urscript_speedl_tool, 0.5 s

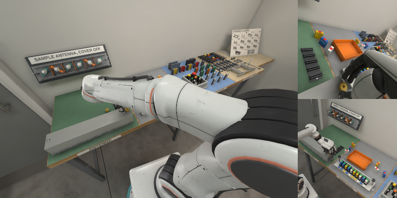R -132 497 422, 2 100 1, 46 -2 89, 33, tips 21 40 177, 33 94 178, 9 94 178, -14 57 94, -30 55 84. Base. Camera 611, 0 71 70, 100 0 0

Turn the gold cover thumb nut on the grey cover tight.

speedl(in_tool([-0.003, 0.000, 0.001, 0.01, 0.04, -1.37]), a=5)
rq_move(194)
set_thumb([0.000, 0.000, 0.000])
set_index([0.000, 0.000, 0.000])
set_middle([0.000, 0.000, 0.000])
set_ring([0.000, 0.000, 0.000])
set_little([0.000, 0.000, 0.000])
set_base([0.000, 0.000, 0.000])
